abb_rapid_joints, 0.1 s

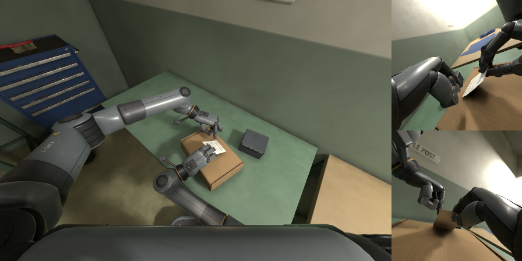R joints 0 -4 -57 81 -97 -115 113, 407 -56 145, 64 -61 -47, 5 -57 82, 0, tips 17 42 122, 24 54 124, 6 54 124, -13 49 121. L joints 62 36 -66 83 134 -57 -68, 484 -91 138, -27 -39 -88, 21 87 -45, 0, tips 24 -43 81, 23 -47 124, 6 -44 75, -13 -40 67. Torso joints 692. Base. Head 0 52. Camera 125 0 640, 61 0 -79, 0 -100 0
T_ROB_R: MoveAbsJ [-0.1,-3.8,-57.0,81.0,-97.2,-114.8,112.7], vmax, fine, tool0;
T_ROB_R: g_MoveTo 0.0;
T_ROB_R: Set_thumb [17.3,42.3,122.3];
T_ROB_R: Set_index [24.1,53.6,124.1];
T_ROB_R: Set_middle [5.6,54.4,124.1];
T_ROB_R: Set_ring [-12.8,49.2,121.1];
T_ROB_L: MoveAbsJ [62.4,35.9,-66.0,83.2,133.8,-57.0,-68.2], vmax, fine, tool0;
T_ROB_L: g_MoveTo 0.0;
T_ROB_L: Set_thumb [23.9,-43.5,80.7];
T_ROB_L: Set_index [23.5,-47.0,123.8];
T_ROB_L: Set_middle [5.6,-44.0,75.0];
T_ROB_L: Set_ring [-13.1,-40.2,67.1];
Set_torso [692.5];
Set_base [0.0,0.0,0.0];
Set_head [0.0,52.1];

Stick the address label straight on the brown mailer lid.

T_ROB_R: MoveAbsJ [-0.6,-4.5,-57.1,80.2,-96.5,-114.8,113.5], vmax, fine, tool0;
T_ROB_R: g_MoveTo 0.4;
T_ROB_R: Set_thumb [19.1,51.2,119.2];
T_ROB_R: Set_index [24.1,47.6,121.9];
T_ROB_R: Set_middle [5.6,50.7,122.4];
T_ROB_R: Set_ring [-12.8,49.1,121.1];
T_ROB_L: MoveAbsJ [61.8,35.7,-66.6,84.5,133.1,-55.5,-67.7], vmax, fine, tool0;
T_ROB_L: Set_thumb [24.0,-44.0,80.2];
T_ROB_L: Set_index [23.4,-46.5,124.0];
T_ROB_L: Set_middle [5.6,-44.0,74.9];
T_ROB_L: Set_ring [-13.0,-40.2,67.0];
